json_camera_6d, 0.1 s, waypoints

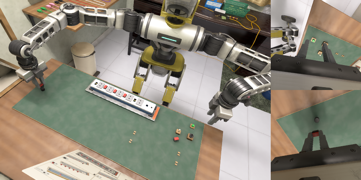R -467 -30 781, -11 62 78, 48 -65 59, 19. L 337 124 712, -11 62 78, -24 74 -63, 40. Base. Camera 728, 11 -62 -78
{"right": {"position": [-0.467, -0.030, 0.781], "rotation": [-0.867, -0.444, 0.225, 0.484, -0.650, 0.586], "gripper": 0.019}, "left": {"position": [0.337, 0.124, 0.712], "rotation": [0.964, 0.255, -0.069, -0.242, 0.742, -0.625], "gripper": 0.040}, "base": [0.000, 0.000, 0.000]}

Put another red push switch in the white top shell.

{"right": {"position": [-0.397, -0.044, 0.788], "rotation": [-0.856, -0.456, 0.242, 0.506, -0.644, 0.574], "gripper": 0.000}, "left": {"position": [0.337, 0.124, 0.712], "rotation": [0.964, 0.254, -0.072, -0.243, 0.744, -0.623], "gripper": 0.040}, "base": [0.000, 0.000, 0.000]}
